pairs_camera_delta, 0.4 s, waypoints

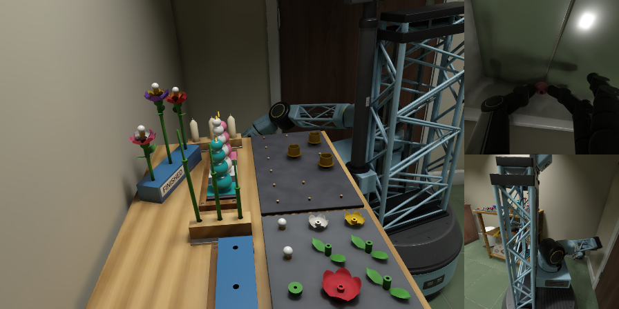R -127 320 2011, -12 91 39, 21 41 -89, 20, tips 0 -23 175, 30 95 177, 0 20 177, -30 96 176. Base. Camera 1252, -10 -88 -46

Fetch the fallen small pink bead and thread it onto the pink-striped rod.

position x=+0 y=+0 z=+0 rotation rx=+0.2 ry=+0.0 rz=+0.1 grip=-14 thumb thumb_x=+0 thumb_y=+12 thumb_z=-4 index index_x=+0 index_y=+0 index_z=+0 middle middle_x=+0 middle_y=-18 middle_z=-7 ring ring_x=+0 ring_y=+0 ring_z=+0 | base forward=-95 left=+0 turn_left=+0.1
